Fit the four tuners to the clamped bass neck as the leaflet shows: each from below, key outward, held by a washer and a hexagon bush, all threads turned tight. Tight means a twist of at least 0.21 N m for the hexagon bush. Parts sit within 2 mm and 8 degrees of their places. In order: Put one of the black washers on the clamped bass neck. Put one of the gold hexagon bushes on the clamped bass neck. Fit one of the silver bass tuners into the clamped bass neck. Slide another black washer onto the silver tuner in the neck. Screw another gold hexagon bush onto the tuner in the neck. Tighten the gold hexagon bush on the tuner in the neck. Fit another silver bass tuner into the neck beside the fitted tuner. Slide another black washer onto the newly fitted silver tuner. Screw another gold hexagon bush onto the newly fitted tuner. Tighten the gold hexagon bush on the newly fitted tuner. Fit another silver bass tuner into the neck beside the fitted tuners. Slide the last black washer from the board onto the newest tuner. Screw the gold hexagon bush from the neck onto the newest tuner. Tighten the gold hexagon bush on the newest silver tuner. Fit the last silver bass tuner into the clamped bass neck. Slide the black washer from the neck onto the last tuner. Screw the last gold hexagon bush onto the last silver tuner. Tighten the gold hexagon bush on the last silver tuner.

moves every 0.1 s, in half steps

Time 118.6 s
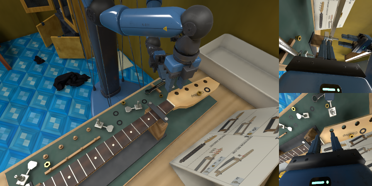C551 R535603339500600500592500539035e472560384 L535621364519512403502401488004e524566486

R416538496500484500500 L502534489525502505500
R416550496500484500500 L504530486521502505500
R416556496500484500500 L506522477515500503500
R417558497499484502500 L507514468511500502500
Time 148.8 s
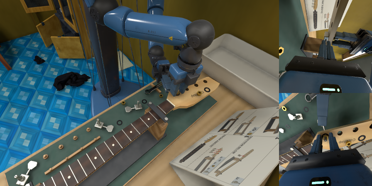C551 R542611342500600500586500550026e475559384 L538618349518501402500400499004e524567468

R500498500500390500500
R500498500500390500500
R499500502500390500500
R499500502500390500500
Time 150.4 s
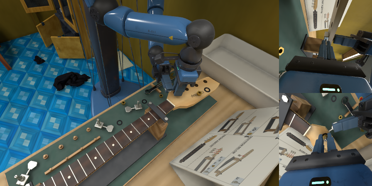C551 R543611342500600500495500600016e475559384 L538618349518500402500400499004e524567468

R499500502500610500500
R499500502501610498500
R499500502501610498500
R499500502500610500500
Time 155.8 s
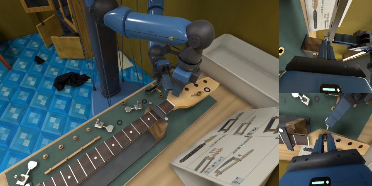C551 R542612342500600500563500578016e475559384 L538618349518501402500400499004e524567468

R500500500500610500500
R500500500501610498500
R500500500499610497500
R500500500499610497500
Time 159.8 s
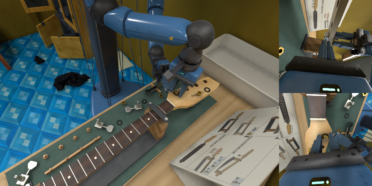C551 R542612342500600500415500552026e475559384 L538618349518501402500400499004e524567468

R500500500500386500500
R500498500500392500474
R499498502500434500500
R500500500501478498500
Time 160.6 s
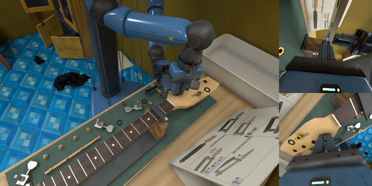C551 R543612342500600500402500482016e475559384 L538618349518501402500400499004e524567468

R499500502500546500500
R499500502500588500500
R499500502500606500500
R500500500500608500500
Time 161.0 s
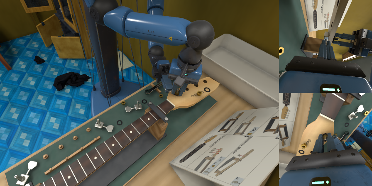C551 R543612342500600500407500536016e475559384 L538618349518501402500400499004e524567468

R500500500500608500500
R500500500500610500500
R499500502500610500500
R499500502501610498500
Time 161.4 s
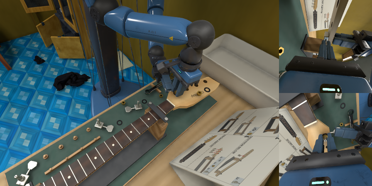C551 R543612342500600500463500593016e475559384 L538618349518500402500400500004e524567468

R499500502501608498500
R499500502501608498500
R499500502500610500500
R499500502501610498500
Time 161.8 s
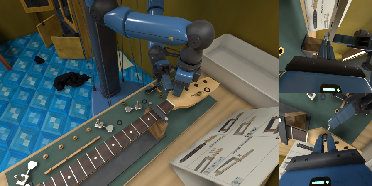C551 R543612342499600500544501590016e475559384 L538618349518500402500400500004e524567468

R499500502501610498500
R499500502501610498500
R499500502501610498500
R499500502501610498500
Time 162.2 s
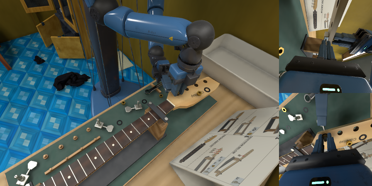C551 R543612341500600500596500529016e475559384 L538618349518500402500400500004e524567468

R499500502501610498500
R499500502501610498500
R499500502501610498500
R499500502500610500500
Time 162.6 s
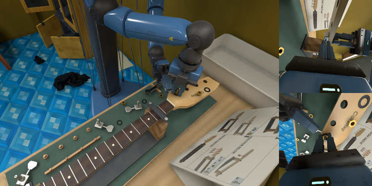C551 R542612342500600500586500449016e475559384 L538618349518500402500400500004e524567468

R501500503500610500500
R501500503498610499500
R500500500500612500500
R500500500500606500500
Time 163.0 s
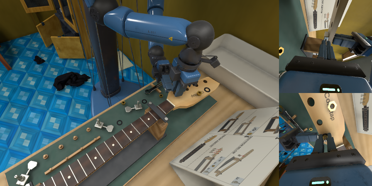C551 R542612342500600500522500402016e475559384 L538618349518500402500400500004e524567468

R500500500500568500500
hold
hold
hold
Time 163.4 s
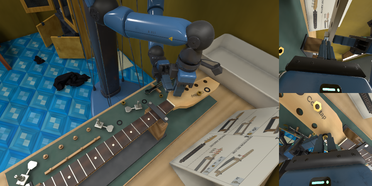C551 R542612342500600500493500400016e475559384 L538618349518500402500400500004e524567468

R500500500500504500512 L500500500500500500516
hold
hold
hold
hold
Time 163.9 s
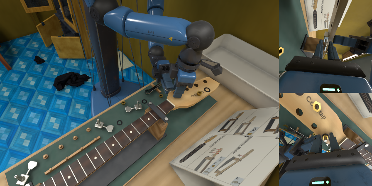C551 R542612342500600500492500400028e475559384 L538618349518500402500400500020e524567468

hold
R500488500 L498500511
R499468502 L494498530
R499458502498496499512 L491498549
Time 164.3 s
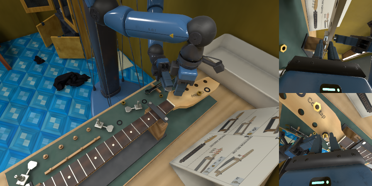C551 R542608341500600500492500400028e475559384 L537618353518501402500400499020e524567471

R496462502500490500500 L492500562
R488474504500478500500 L501496570
R479486503500464500500 L514494577
R470496502500448500500 L521492579498498499500
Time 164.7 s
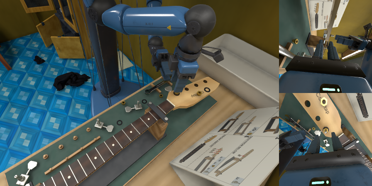C551 R540603342500600500509500400040e474560385 L538617366518501402500400499020e523566486

R461500500500430500500 L522490578
R455502503500420500500 L520492567
R453504505500418500500 L516494547
R455512503499416502500 L511496527
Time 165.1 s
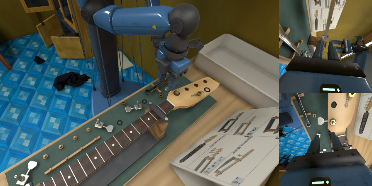C551 R531603343501600500561499421040e467562388 L543616381519500402500400500020e519564498

R455522503499416502500 L505498511
R455532503502416501500 L502500501
R455544503500416500500
R455554503500416500500
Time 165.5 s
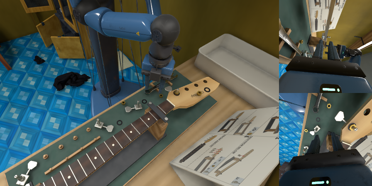C551 R519612344500600500598500481040e459565392 L543616382519500402500400500020e519564499

R455562503500416500500
R456562504500420500500
R459560504499426502500
R467548502497440501500
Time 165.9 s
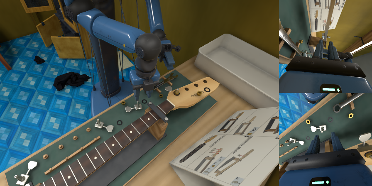C551 R510625344500600500593500538040e451566397 L543616382519500402500400500020e519564499

R477532502498458499500
R487518501500476500500
R494506501500490500500
hold
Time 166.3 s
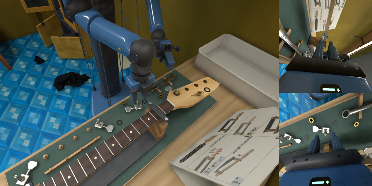C551 R508629345500600500585500552040e449567399 L543616382519500402500400500020e519564499

R500500500
hold
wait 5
R500512500500500500490
R500526500
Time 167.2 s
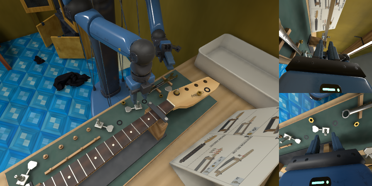C551 R508630345500600500585500552040e449567399 L543616382519500402500400500020e519564499

R500534500
R500534500
R500528500
R500518500
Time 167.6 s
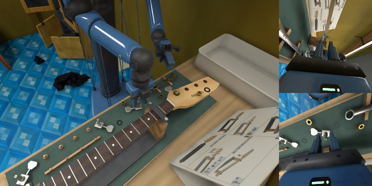C551 R508637345500600500585500552030e450567398 L543616382519500402500400500020e519564499

R500508500
hold
hold
R500500500500500500470
hold
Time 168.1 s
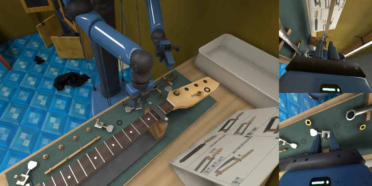C551 R508638345500600500585500552030e450567398 L543616382519500402500400500020e519564499

hold
hold
hold
hold
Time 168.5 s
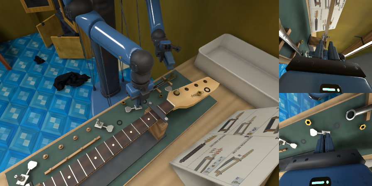C551 R508638345500600500585500552007e450567398 L543616382519500402500400500020e519564499

hold
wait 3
R499482502
R501462503
R507456507500506500500
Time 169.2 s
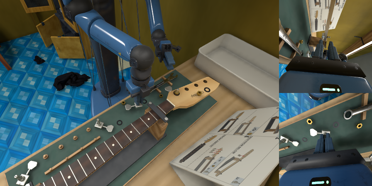C551 R508633345500600500586500551007e449567399 L543616382519500402500400500020e519564499

R513458513502516501500
R525458527502532501500
R538458540500546500500
R547454551500560500500
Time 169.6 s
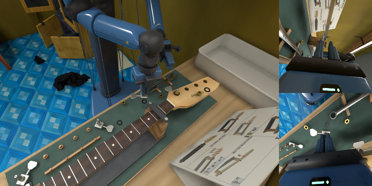C551 R514624352500600500597500525007e450567399 L543616382519500402500400500020e519564499

R556448557500568500500
R564446555501572498500
R570452550503576499500
R581460538503574499500
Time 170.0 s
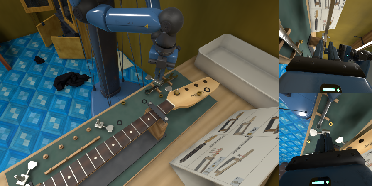C551 R527614362500600500597500477007e456566398 L543616382519500402500400500020e519564499

R588470523500570500500
R585482509500562500500
R576490498501550498500
R558494493501534498500
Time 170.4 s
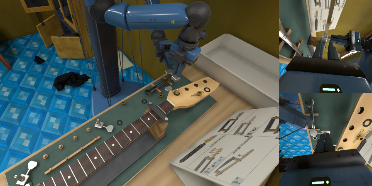C551 R547609364500600500575500434007e471562393 L544616382519500402500400500020e519564499

R535498495500522500500
R516500498
hold
R500498500
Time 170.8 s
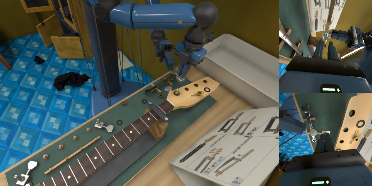C551 R550609364500600500570500429007e476560392 L543616382519500402500400500020e519564499

hold
L499500497
L503500485
L507500471
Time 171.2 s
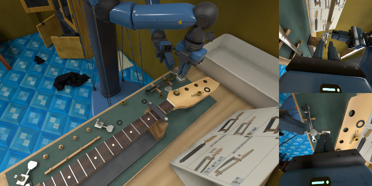C551 R550609364500600500570500429007e476560392 L544616380519500402500400500020e519564498

L510498461
L508500460
L507500468
L505498479
